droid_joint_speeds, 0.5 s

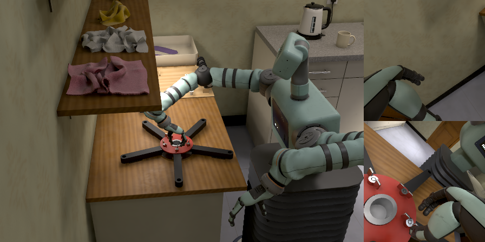R joints 87 50 -85 69 164 -120 -88, 495 -215 87, 1 -2 -100, -96 27 -1, 30, tips 13 18 104, 20 61 105, 5 61 105. L joints 63 142 -57 125 -82 51 -172, 361 470 311, 0 0 -100, -98 -18 0, 81, tips 13 10 103, 18 -89 104, 3 -90 105. Torso joints 213. Base. Camera 629 1224 1123, -9 -84 -54, -99 11 0

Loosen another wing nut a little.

[-0.17, 0.35, 0.15, 0.31, -0.21, 0.87, 0.52, 0.63, 0.000, 0.000, 0.000, 0.000, 0.000, 0.000, 0.000, 0.000, 0.000, 0.00, 0.00, 0.00, 0.00, 0.00, 0.00, 0.00, 0.00, 0.000, 0.000, 0.000, 0.000, 0.000, 0.000, 0.000, 0.000, 0.000, 0.000, 0.000, 0.000, 0.000]
